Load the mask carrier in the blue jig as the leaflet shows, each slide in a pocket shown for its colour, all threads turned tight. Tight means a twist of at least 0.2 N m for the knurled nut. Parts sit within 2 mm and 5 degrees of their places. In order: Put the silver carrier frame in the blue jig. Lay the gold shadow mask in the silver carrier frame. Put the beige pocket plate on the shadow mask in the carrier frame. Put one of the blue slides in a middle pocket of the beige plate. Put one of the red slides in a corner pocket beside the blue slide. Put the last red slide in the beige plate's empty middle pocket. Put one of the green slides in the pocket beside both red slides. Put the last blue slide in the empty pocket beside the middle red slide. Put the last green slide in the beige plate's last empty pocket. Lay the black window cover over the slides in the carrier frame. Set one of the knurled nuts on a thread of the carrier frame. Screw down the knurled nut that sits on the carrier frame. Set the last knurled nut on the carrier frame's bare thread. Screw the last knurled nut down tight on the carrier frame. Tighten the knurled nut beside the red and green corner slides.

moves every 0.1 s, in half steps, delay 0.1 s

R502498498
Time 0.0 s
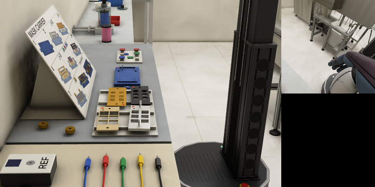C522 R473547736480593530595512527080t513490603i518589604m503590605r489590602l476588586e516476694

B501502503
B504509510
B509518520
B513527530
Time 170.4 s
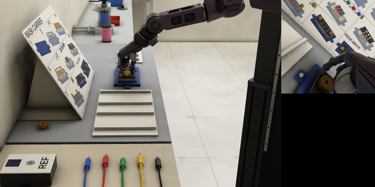C522 R487619586500600500400500498010t497523605i528555606m505537561r492535555l482533550e574555586

Rt510507500
hold
Rt509506500i495494498
Rt510506499i495494497
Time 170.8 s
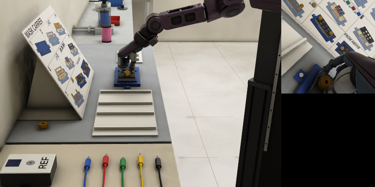C522 R487619586500600500400500498004t501527605i525550606m505537561r492535555l482533550e574555586

Rt511506498i494494497
Rt512507498i494494497
Rt512508497i493493497
Rt511509497i494492497
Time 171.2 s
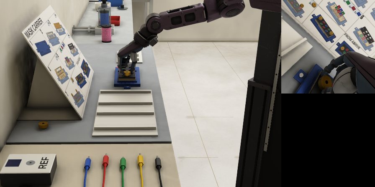C522 R487619586500600500400500498008t505524605i520553606m505537561r492535555l482533550e574555586

Rt510510497
Rt505500500i497501500
Rt503498500i498503500
Rt502495500i499505500
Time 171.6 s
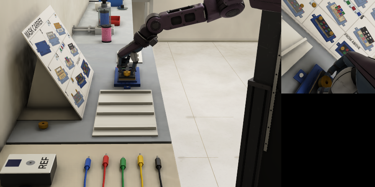C522 R487619586500600500400500498012t513522605i513556605m505537561r492535555l482533550e574555586

Rt499496500i500504500
Rt492498500i506502500
Rt486502500i512498500
Rt484506500i515494500
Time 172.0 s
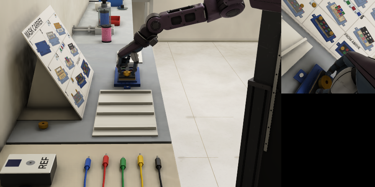C522 R487619586500600500400500498018t512518605i514561606m505537561r492535555l482533550e574555586

Rt489508500i510492500
Rt498510499i502491499
Rt506511499i496489498
Rt509511499i494489497
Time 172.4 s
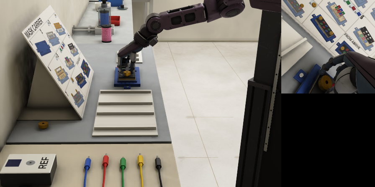C522 R487619586500600500400500498010t497523605i528554606m505537561r492535555l482533550e574555586

Rt509506500i495493498
Rt509506500i495494498
Rt510505499i495495498
Rt510506498i494495497
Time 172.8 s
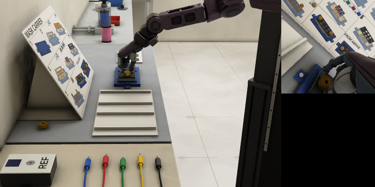C522 R487619586500600500400500498004t501527605i524550605m505537561r492535555l482533550e574555586

Rt511507498i494494497
Rt512508497i494494497
Ri494492498
Rt510510497
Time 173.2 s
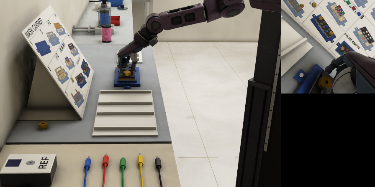C522 R487619586500600500400500498009t506524605i519554605m505537561r492535555l482533550e574555586

Rt508511497
Rt504499500i498502500
Rt503495500i499505500
Rt501495500i499505500
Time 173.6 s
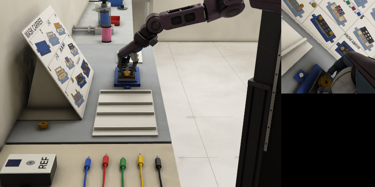C522 R487619586500600500400500498012t513522605i513556606m505537561r492535555l482533550e574555586

Rt496496500i504503500
R500500498t488500500i510499500
Rt484505500i514495500
Rt486507500i513493500
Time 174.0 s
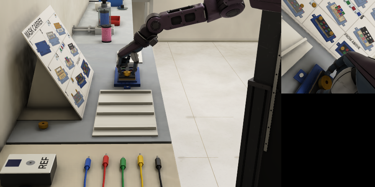C522 R487619586500600500400500498019t512518605i514561606m505537561r492535555l482533550e574555586

Rt494509500i505492499
Rt503511499i498490498
Rt509512499i494489497
Rt510507500i495492498
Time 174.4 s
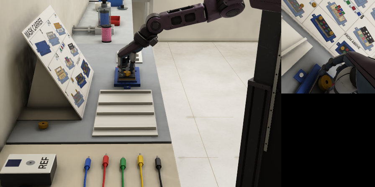C522 R487619586500600500400500498005t498526605i527551605m505537561r492535555l482533550e574555586

Ri495494498
Rt510505499
Ri494495498
Rt511507498i494495498
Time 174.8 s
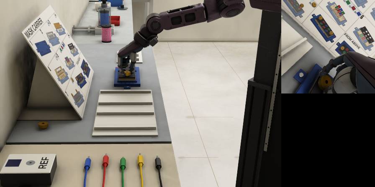C522 R487619586500600500400500498005t501526605i524551605m505537561r492535555l482533550e574555586

Rt511507497i493494497
Rt511508497i493493497
Rt510509497
Rt508510497
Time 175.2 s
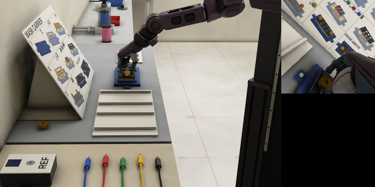C522 R487619586500600500400500498010t508523605i517555606m505537561r492535555l482533550e574555586

Rt504500500i498501500
Rt503497500i498504500
Rt502495500i498505500
Rt498496500i501504500
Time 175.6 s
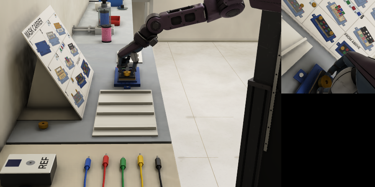C522 R487619586500600500400500498013t514521605i512557605m505537561r492535555l482533550e574555586

Rt491499500i508501500
Rt485503500i513497500
Rt485507500i515494500
Rt491508500i508493500
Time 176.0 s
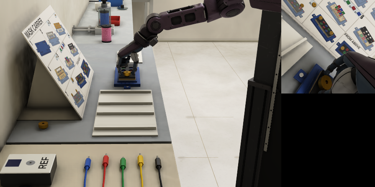C522 R487619586500600500400500498018t509518605i517560606m505537561r492535555l482533550e574555586

Rt500510500i501491499
Rt507511499i495489498
Rt509511499i494489497
Rt509507499i496493498
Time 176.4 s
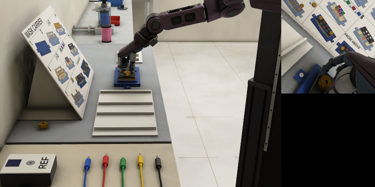C522 R487619586500600500400500498004t499527605i526550605m505537561r492535555l482533550e574555586

Ri496494498
Rt508506499i496494498
Ri495494498
Rt508507499
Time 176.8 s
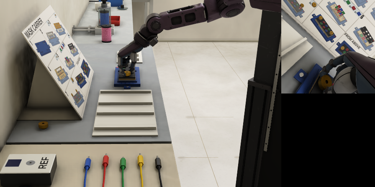C522 R487619586500600500400500498004t501527605i525550605m505537561r492535555l482533550e574555586

Rt508507499i496494498
Rt508508499i496494498
hold
hold
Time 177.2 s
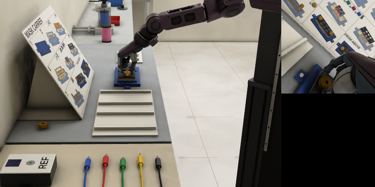C522 R487619586500600500400500498007t503524605i522552606m505537561r492535555l482533550e574555586

Rt498499500i501503500
Rt497497499i503505499
hold
Rt497499499i504502500
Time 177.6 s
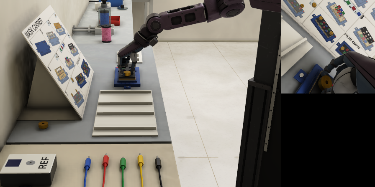C522 R487619586500600500400500498011t503523605i522555606m505537561r492535555l482533550e574555586

Rt495501500i504499501
Rt495503500i505497500
Rt497504500i503496500
Rt501506500i499494499
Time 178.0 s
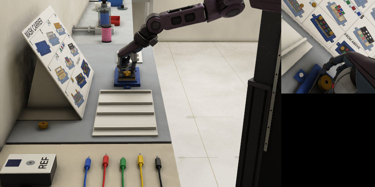C522 R487619586500600500400500498011t498522604i527556606m505537561r492535555l482533550e574555586

Rt506509500i495491499
Rt509511499i493489497
Rt510507500i495493498
hold
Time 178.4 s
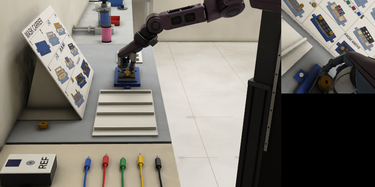C522 R487619586500600500400500498003t499528605i526550605m505537561r492535555l482533550e574555586

Rt508506500
hold
hold
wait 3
Ri496494498
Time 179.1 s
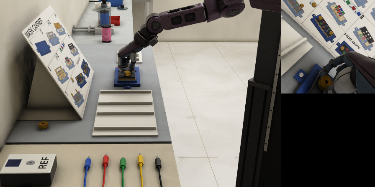C522 R487619586500600500400500498004t501527605i525550605m505537561r492535555l482533550e574555586

Rt506508499i497493498
Rt502503499i500498499
Rt497498500i503503500
Rt497496500i503504500
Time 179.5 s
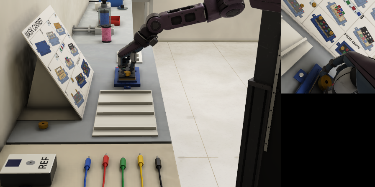C522 R487619586500600500400500498004t500527604i525551605m505537561r492535555l482533550e574555586

Rt501494500i499506500
Rt507493500i493507500
Rt513493500i488507500
Rt513495500i488504500
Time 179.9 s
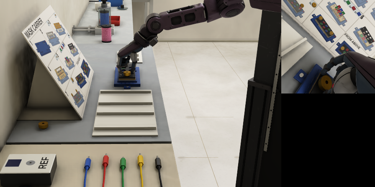C522 R487619586500600500400500498014t503521605i522558605m505537561r492535555l482533550e574555586

Rt499501500i500499500
Rt502500500i497501500m500499501r500499501
Rt502500500
Rt505509500i496497500
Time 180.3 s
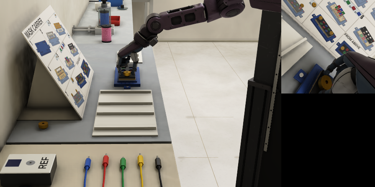C522 R487619586500600500400500498017t509519605i516560606m505537562r492534555l482533550e574555586

Rt502508500i498496500
Ri499495500
Rt501500499i500494500
Rt501507498i500495499
Rt501512497i501491498m500500498r500500498l500500498
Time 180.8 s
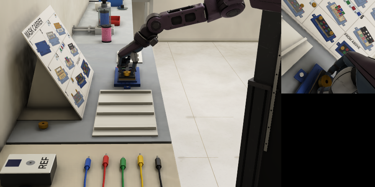C522 R487619586500600500400500498012t512522605i513558606m505536562r492534555l482533550e574555586

Rt501514496i501491497m500500497
Rt501514497r500500497l501500498
Rt501512497m500500497l501500498
Rm500500497r500500498
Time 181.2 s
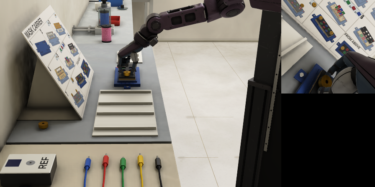C522 R487619586500600500400500498010t512524605i513557605m505536560r492534553l482533548e574555586

Rt502512497r500500498l500500498
Rm500500497r500500498l500500498
hold
Rm500500497r500500498l500500498
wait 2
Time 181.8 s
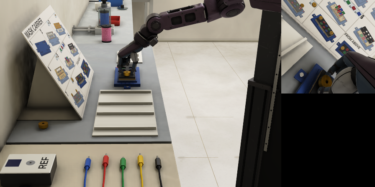C522 R487619586500600500400500498010t512524605i513557605m506536555r492534550l482533544e574555586

Rm500501499r499501498l500501499
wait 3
Rt501504499i501496499m500500501r500500501l500500501
Rt500496500i500504500m500500502r500499502
Rt498496500i501505500m500500503r500499503l500499502
Rt493498500i506503500
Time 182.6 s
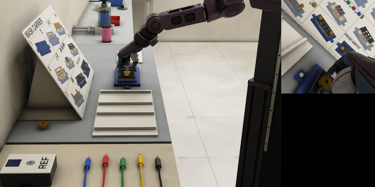C522 R487619586500600500400500498014t512521605i513558605m506537554r491534549l482534544e574555586

Rt488502500i512498500m500500502r500500502l501499502
Rt486506500i513494500
Rt490508499i509492500m500500502r500500501
Rt498509499i502492499r500500501l500500501
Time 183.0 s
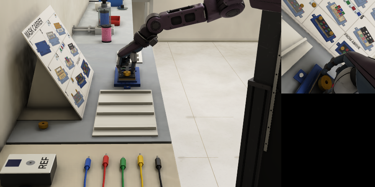C522 R487619586500600500400500498012t498522605i525557605m506537557r492533551l482533546e574555586

Rt506511500i496490498
Rt509511500i494489498r500500501
Rt510507501i495493499
Rl501500501
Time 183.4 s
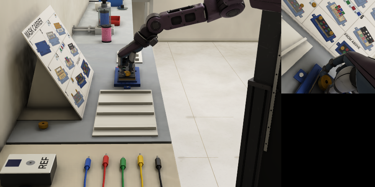C522 R487619586500600500400500498003t499529605i525550605m506537558r492533552l482533547e574555586

Rt510506499i495494497
Rt511507499i495494497
Rt512507498i494494497m500500501
Rt512508498i493494497
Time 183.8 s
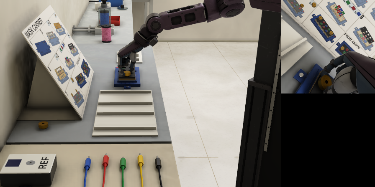C522 R487619586500600500400500498006t502526605i522553605m506537558r492533553l482533548e574555586

Rt512509497i493493497r500500501
Rt511510497
Rt509511497
Rt505500500i499501500
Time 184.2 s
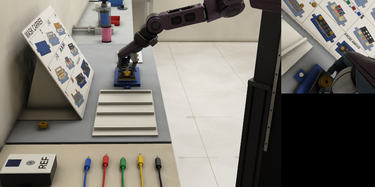C522 R487619586500600500400500498011t510523605i513556605m506537559r492533554l483533548e574555586

Rt503497500i499504500
Rt501496500i499505500
Rt497497500i503503500
Rt489501500i509500500
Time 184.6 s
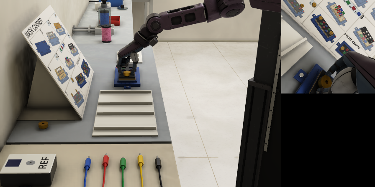C522 R487619586500600500400500498016t513520605i512560605m506537559r492533554l483533548e574555586

Rt485505500i514495500
Rt486508499i513493500
Rt494509499i506492500
Rt503510500i498490499
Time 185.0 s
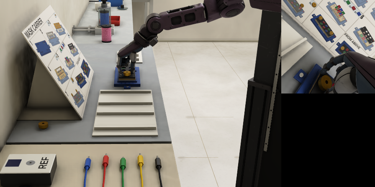C522 R487619586500600500400500498010t497524605i527556606m506537559r492533554l483533548e574555586

Rt509511500i494489498
Rt510507501i494492498
hold
Rt509506500
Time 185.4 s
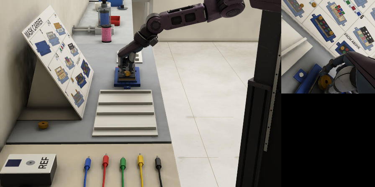C522 R487619586500600500400500498003t499528605i524551606m506537559r492533554l483533548e574555586

Rt510507499i495494497
Rt511507498i494494497
Rt512507498i493494497
Rt512508497i494493497
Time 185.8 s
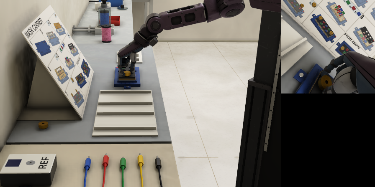C522 R487619586500600500400500498007t503526605i520554606m506537559r492533554l483533548e574555586

Rt511510497i495492497
Rt510511497
Rt505500500i497501500
Rt503498500i498503500
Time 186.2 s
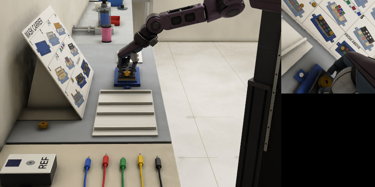C522 R487619586500600500400500498011t511523605i513556605m506537559r492533554l483533548e574555586

Rt502496500i499505500
Rt498497500i501504500
Rt492499500i507501500
Rt486503500i513497500
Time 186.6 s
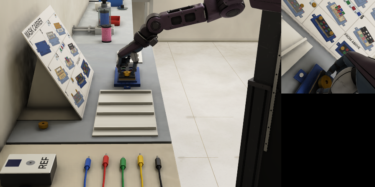C522 R487619586500600500400500498017t513520605i512561605m506537559r492533554l483533548e574555586

Rt485507499i514493500
Rt491508499i509492500
Rt500510499i501491499
Rt507511500i495489498
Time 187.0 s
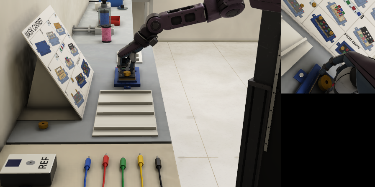C522 R487619586500600500400500498008t497526605i528554606m506537559r492533554l483533548e574555586

Rt509511500i493489497
Rt509507500i495494498
Rt509506500
Rt510506499i495495497
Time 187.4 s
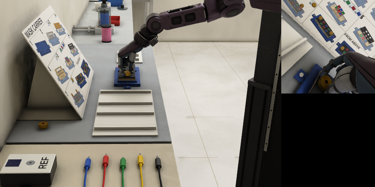C522 R487619586500600500400500498003t499528605i524551605m506537559r492533554l483533548e574555586

Rt511507498i495494497
Rt511507498i494494497
Rt511508498i494493498
Rt511509498i494493498
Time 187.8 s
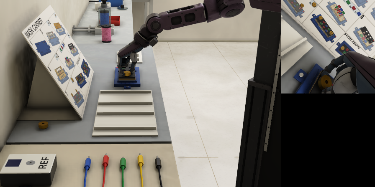C522 R487619586500600500400500498008t504525605i520554605m506537559r492533554l483533548e574555586

Rt510510497i495492498
hold
Rt504499500i498502500
Rt502496500i499505500
